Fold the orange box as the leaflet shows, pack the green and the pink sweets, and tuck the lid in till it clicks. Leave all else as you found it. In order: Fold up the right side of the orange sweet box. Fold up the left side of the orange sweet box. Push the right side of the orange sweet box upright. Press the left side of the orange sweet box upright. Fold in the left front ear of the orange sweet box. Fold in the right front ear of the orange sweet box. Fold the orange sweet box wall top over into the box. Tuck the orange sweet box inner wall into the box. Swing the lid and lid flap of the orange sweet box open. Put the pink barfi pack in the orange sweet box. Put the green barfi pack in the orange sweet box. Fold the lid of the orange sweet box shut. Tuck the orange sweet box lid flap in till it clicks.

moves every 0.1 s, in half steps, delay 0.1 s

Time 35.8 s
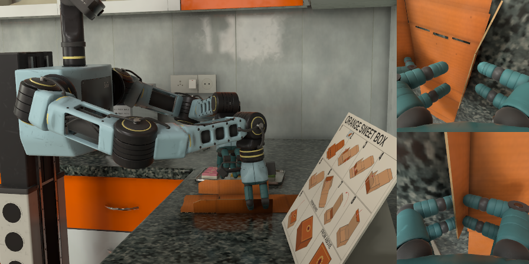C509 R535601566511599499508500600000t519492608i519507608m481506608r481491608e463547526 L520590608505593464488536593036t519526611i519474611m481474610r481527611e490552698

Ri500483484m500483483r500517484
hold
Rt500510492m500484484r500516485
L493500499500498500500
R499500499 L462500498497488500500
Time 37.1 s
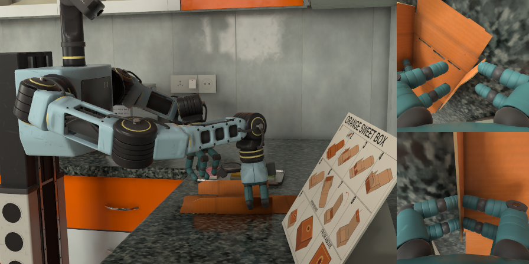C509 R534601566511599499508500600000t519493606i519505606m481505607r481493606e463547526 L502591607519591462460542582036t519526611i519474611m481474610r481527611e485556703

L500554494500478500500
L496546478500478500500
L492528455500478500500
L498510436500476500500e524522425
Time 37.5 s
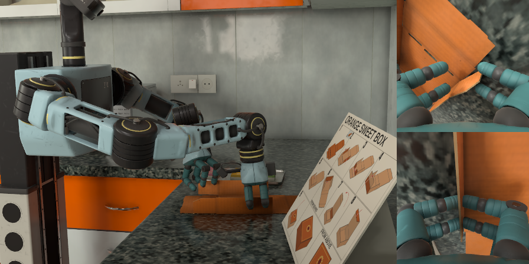C509 R535601566511599499508500600000t519493606i519505606m481505607r481493606e463547526 L502598606523591465450542576036t519526611i519474611m481474610r481527611e484560701

L510502426500476500500
L531498433499476499500
L547498442499476499500
L556496459499474499500
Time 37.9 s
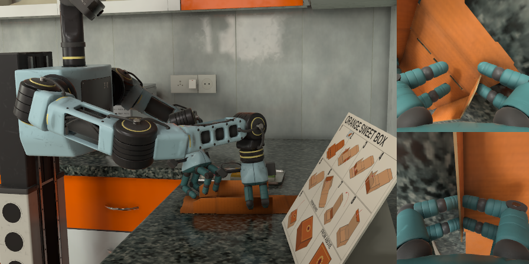C509 R535601566511599499508500600000t519493606i519505606m481505607r481493606e463547526 L503600596527591468441542569036t519526611i519474611m481474610r481526611e487563689

L562498473499472499500
L560498487500470497500
L559498500500468497500
L556498510501466499500
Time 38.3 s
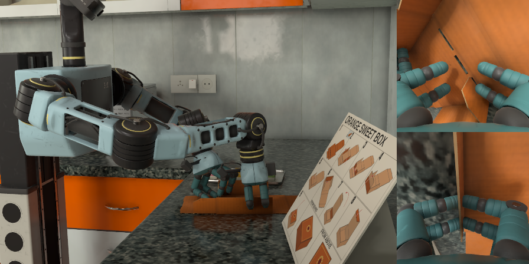C509 R535601566511599499508500600000t519493606i519505606m481505607r481493606e463547526 L512600591532591472431542559036t519526611i519474611m481474610r481526611e489564681

L551498519500466500500
L536498517500474500500
L516498509
L480500495500490500500
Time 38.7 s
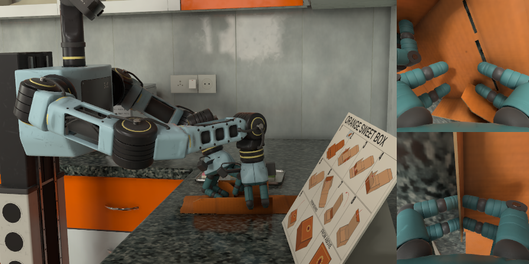C509 R535601566511599499508500600000t519493606i519505606m481505607r481493606e463547526 L521600592536591478422542546036t519526611i519474611m481474610r481526611e490563679

L445496480501486501500
L422486462502470504500
L411470447503450506500
L399454436503442508500e494502379
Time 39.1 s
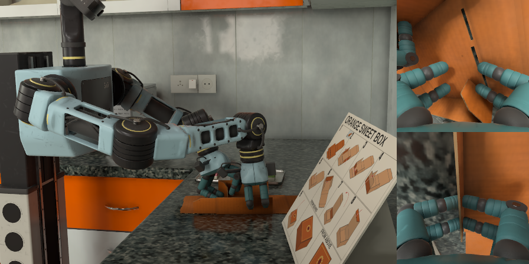C509 R535601566511599499508500600000t519493606i519505606m481505607r481493606e463547526 L516599591537591482418541540036t519526611i519474611m481474610r481526611e489565675

L389444432503442511500e498480371
L398452419503454511500e503454374
L419468405502468510500e506430379
L451488381502482510500e501416377
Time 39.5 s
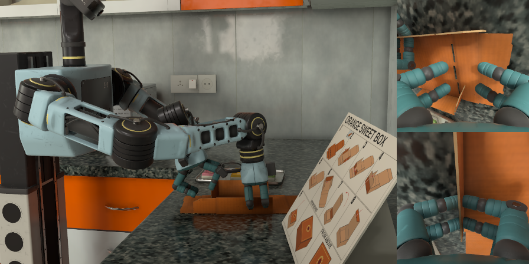C509 R535601566511599500508500600000t519493606i519505606m481505607r481493606e463547526 L500592581536593494408536514036t519526611i519474611m481474610r481526611e489563656

L477500367500492508500e484422378
L493504391
L498502434
hold
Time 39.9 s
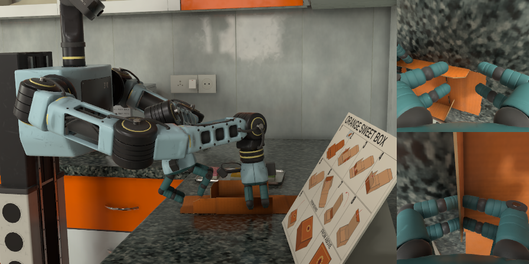C509 R535601566511599500508500600000t519493606i519505606m481505607r481493606e463547526 L493591562532595499405532507036t519526611i519474611m481474610r481526611e487552637

hold
L501500501
hold
L500502503
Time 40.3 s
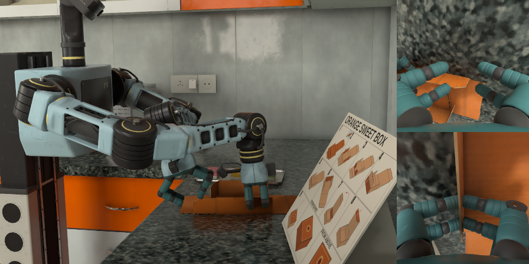C509 R534601566511599500508500600000t519493606i519505606m481505607r481493606e463547526 L493591558531595498405531507036t519526611i519474611m481474610r481526611e486550634

Ri500484484r500516486 L501524501499500501500
L501548501500500503500
L502552513
L503540530500500503500
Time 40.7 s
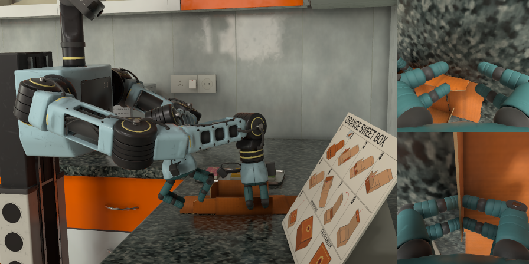C509 R534601566511599500508500600000t519493606i519505606m481505607r481493606e463547526 L494594558531595498405531507036t519526611i519474611m481474610r481526611e486552635

L507520558
L511508583499500499500
L516502595500500497500
L521500597500500494500e532508590
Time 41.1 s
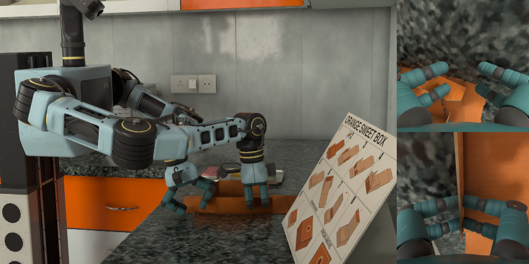C509 R534601566511599500508499600000t519493606i519505606m481505607r481493606e463547526 L495599565530595497405530507036t519526611i519474611m481474610r481526611e488556642

L533500583501500490500m500499501
R497500500500502500500 L544498564501500487500
R497500500500504500500 L550498540501502487500
R497500497500506500500e503492500 L551498519499506489500
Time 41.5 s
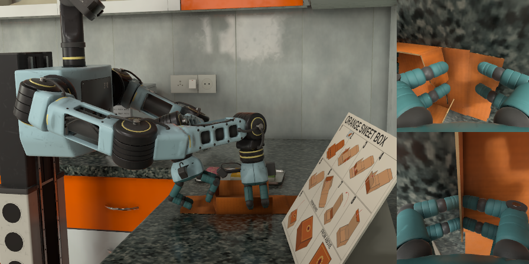C509 R534601566511599499508500600000t519493606i519505606m481505607r481493606e463547526 L500599578534594496406534507036t519526611i519474611m481474611r481526611e492557655

R497500497500508500500 L547498505500508492500
R496500496500510500500 L541498502501510493500
R494500497500512500500 L517488523500510494500
R493500496500512500500 L490476553498512496500
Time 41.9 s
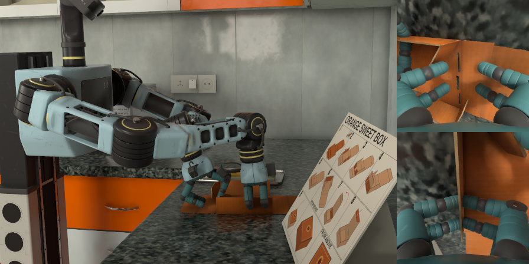C509 R534601565511599499512500599000t519493606i519505606m481505607r481494606e463546526 L507599580539592495409539511036t519526611i519474611m481473611r481526611e494555658

R493500496500514500500 L467466581498512493500
R494500497499512501500 L454462599498512487500
R494494497499512504500 L444466601497510479500
R496488499500510508500 L437474594497508473500e497492581
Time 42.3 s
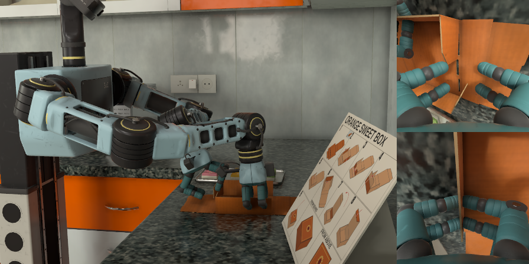C509 R534601565511599498519500598000t519493606i519505606m481505607r481494606e463547525 L505595590542590491411543516036t519526611i519474611m481473611r481526611e495554669

R497484497503508511500 L434496570496506478500
R499484499504506514500 L437518546499504486500
R499486499504504514500 L453536522
R500490500502502513500 L472542510
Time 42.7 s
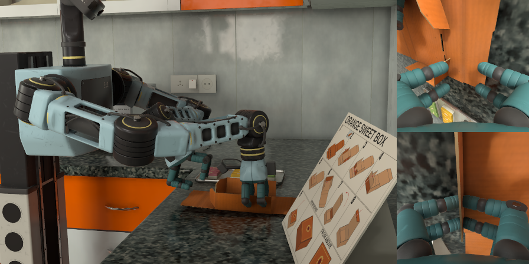C509 R533599564505600499523500597000t519493606i519505606m481505607r481494606e464545527 L496593602553584487418554518036t519526611i519474611m481473611r481526611e494554680

R500492500502500510500 L487534502
Ri500484483m500483483r500516487
R497496500500500503500
hold
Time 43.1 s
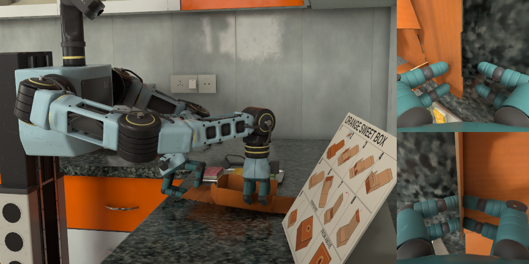C509 R533598564499600501524500597000t519493606i519505606m481505607r481494606e465544529 L493598603553584487418555519036t519526611i519474611m481473611r481526611e493557680

hold
hold
hold
L514498496
L531500493
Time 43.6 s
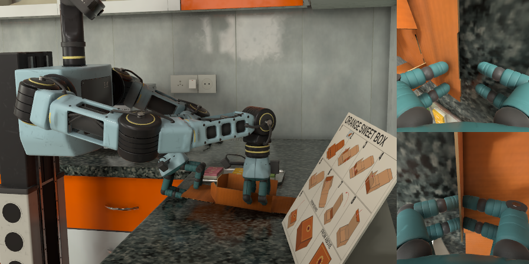C509 R533598564499600500524500597000t519493606i519505606m481505607r481493606e465544529 L493599603553584487418554519036t519526611i519474611m481473611r481526611e493557680

L542500489
L548500489
R497502500498500496500 L546498491500500497500
R497504500498500493500 L546496491498500496500e507484501
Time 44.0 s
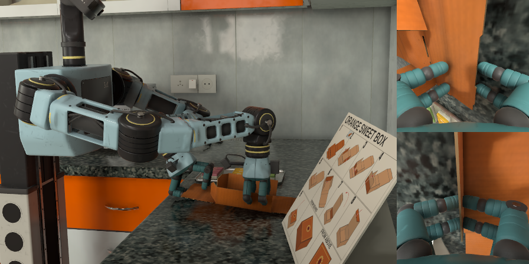C509 R533598564499600500524500597000t519493606i519505606m481505607r481493606e465544529 L500599601553584488418554519036t519526611i519474611m481473611r481526611e493556681

R497508500497500489500 L546490491497500494500
R494510500496500486500 L548482489498500493500
R496514502498500485500 L545468489496500486500
R496518502496500486500 L538452491496500480500
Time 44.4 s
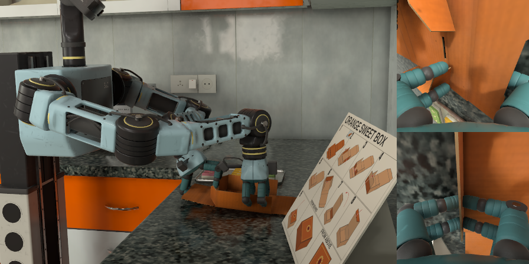C509 R533599564505600499524500597000t519493606i519505606m481505607r481493607e464545527 L507597600555582487420557519036t519526611i519474611m481473611r481526611e494554681

R496514502498500490500 L536438492495500476500
R493510505t500510493i500484484m500484482r500517484 L541426491494500473500
L552424487495500479500
L557432487e512464495
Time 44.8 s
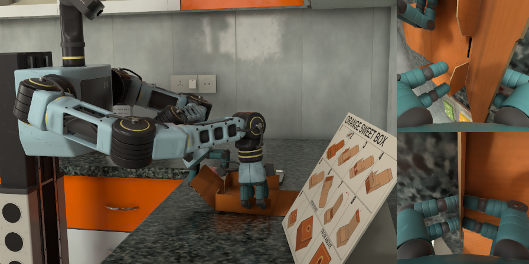C509 R533601564510599498525500597000t519494606i519505606m481504607r481493607e463547525 L514588598565575485427566517037t519527611i519474611m481473611r481527611e496551681

L562460485499500501500
L560492487502500513500
L553524489504500517500
L545544492502500515500
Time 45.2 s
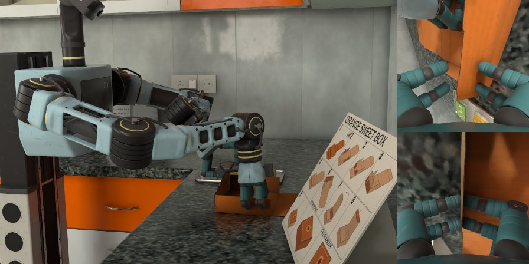C509 R533601564511599498525500597000t519494606i519505606m481504607r481493607e462547525 L523582596564575485427566517036t519526611i519474611m481473611r481527611e497546680

L531544493
L515528498
L492492503500500497500t500501501
L468460506498500493500r500501501
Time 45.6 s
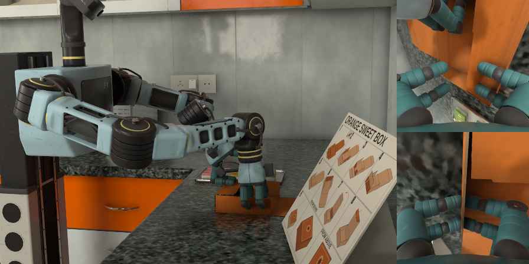C509 R533601565511599497525500597000t519494606i519506607m481504607r481493606e463547525 L528588595560579486423561518036t519526610i519474611m481473611r481526610e497548679

L437444513500500497500e504482504
L409448520501500501500e504484501
L380472526503498508500e503494500
L363500530504498514500e497514492
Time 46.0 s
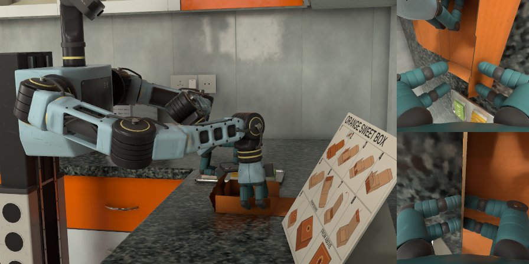C509 R533601564511599497525500597000t519494606i519505607m481504607r481493606e462547525 L518581597561578485424562518037t519527611i519474611m481473611r481526611e497546680

L370534528505498518500
L394554523505500518500
L431550516505500515500
hold
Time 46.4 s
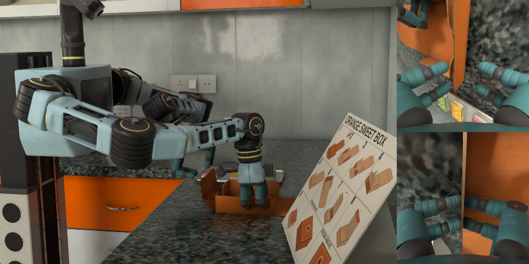C509 R533601564511599497525500597000t519494606i519505607m481504607r481493606e462547525 L499585601554583487419556519037t519527611i519474611m481473611r481526611e496549679

hold
hold
hold
L497500500
hold
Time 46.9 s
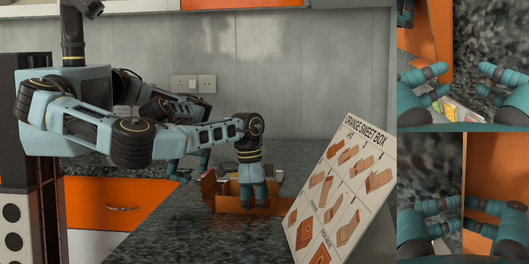C509 R533601564511599497525500597000t519494606i519505607m481504607r481493606e462547525 L497588602551585488417553519037t519527611i519474611m481473611r481526611e496552679

hold
L502518504500502497500t500497498i500504499m500503498r500497498
L505536507498506493500
L508552512498508490500t500497498
L512554511498510490500t500496499i500502499m500503499r500497499
L534532501497508489500t500496500i500503499m500504499r500496500
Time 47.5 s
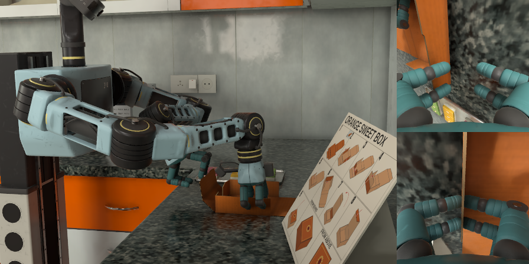C509 R533601564511599498525500597000t519494606i519505607m481504607r481493606e462547525 L497592603553584486419555521031t519524609i519477610m481475610r481524609e495553681

L556508491497504489500t500498500i500501499m500502500r500498500e502486515
Rt500509494i500483482 L564488485495502488500t500497498i500507497m500505497r500494497
L560482484496500486500t500493496i500513494m500511494r500489494
L552484485495500485500t500491495i500515492m500513492r500486492
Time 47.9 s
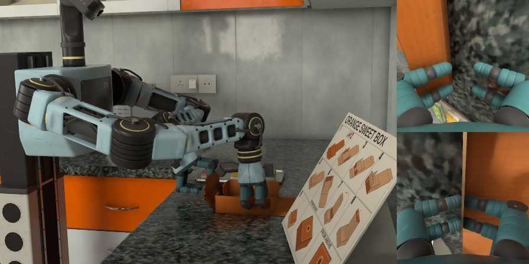C509 R533601564511599497525500597000t519494606i519505607m481504607r481493606e462547525 L504596602558580483423560522025t519521609i519479609m481478609r481521609e494552684

L545488486496500483500t500501502i500497502m500499502r500502502
L543494488493500478500
L539498489493500475500i500489506
L532504491498500493500m500495503
